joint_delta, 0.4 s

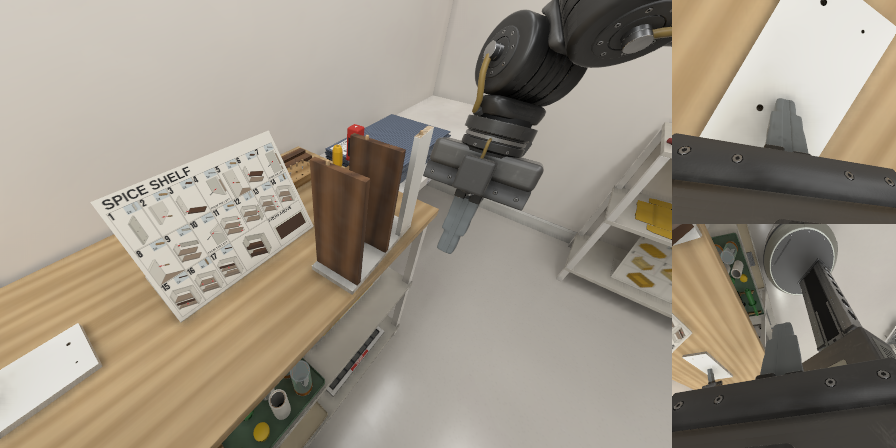R joints 134 36 -106 120 -64 51 46, 378 -174 323, -26 23 -94, -67 -74 0, 0. L joints 71 105 -97 110 -40 5 -111, 334 594 30, 41 -18 -90, -43 -90 -1, 0. Torso joints 744. Base. Head -4 42. Camera 133 -8 587, 74 -6 -67, -8 -100 0

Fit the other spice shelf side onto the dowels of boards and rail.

R501502500500499500499501 L503512530515471503510501 B500500500
